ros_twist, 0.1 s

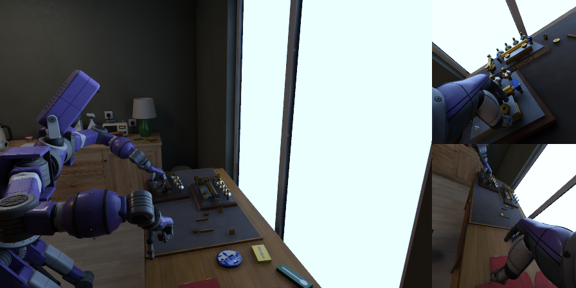R 471 -430 205, 0 0 -100, 54 84 0, 47, tips 15 4 124, 15 89 126, 7 43 74, -10 40 66. L 504 319 84, 3 -1 -100, -99 -16 -3, 30, tips 15 -24 125, 24 -70 125, 6 -69 126, -10 -40 66. Base. Camera 456 -1191 748, 25 93 -27, 97 -26 0

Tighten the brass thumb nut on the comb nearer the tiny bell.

right_twist: {linear: {x: 0.000, y: 0.000, z: 0.000}, angular: {x: 0.00, y: 0.00, z: 0.00}}
right_gripper: {position: 0.047}
right_thumb: {thumb_x: 0.000, thumb_y: 0.000, thumb_z: 0.000}
right_index: {index_x: 0.000, index_y: 0.000, index_z: 0.000}
right_middle: {middle_x: 0.000, middle_y: 0.000, middle_z: 0.000}
right_ring: {ring_x: 0.000, ring_y: 0.000, ring_z: 0.000}
left_twist: {linear: {x: 0.000, y: 0.000, z: 0.000}, angular: {x: -0.03, y: 0.00, z: 1.99}}
left_gripper: {position: 0.030}
left_thumb: {thumb_x: 0.000, thumb_y: 0.000, thumb_z: 0.000}
left_index: {index_x: 0.000, index_y: 0.000, index_z: 0.000}
left_middle: {middle_x: 0.000, middle_y: 0.000, middle_z: 0.000}
left_ring: {ring_x: 0.000, ring_y: 0.000, ring_z: 0.000}
cmd_vel: {linear: {x: 0.000, y: 0.000}, angular: {z: 0.00}}
